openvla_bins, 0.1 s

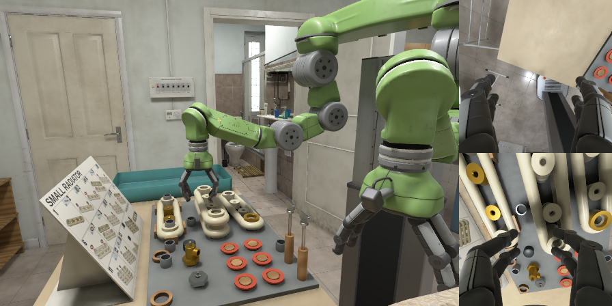R -97 138 876, 1 98 21, 100 -2 3, 55, tips 18 -36 147, 18 35 147, -18 35 147, -18 -36 147. L 237 164 391, 2 98 21, -57 -16 81, 126, tips 18 74 147, 18 -74 147, -18 -74 147, -18 74 147. Base. Camera 458, -2 -98 -21

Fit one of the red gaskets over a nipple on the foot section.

142 137 112 128 120 126 113 128 128 128 128 128 128 128 128 128 128 128 128 128 128 128 128 128 128 255 128 128 128 128 128 128 128 128 128 128 128 128 128 128 128
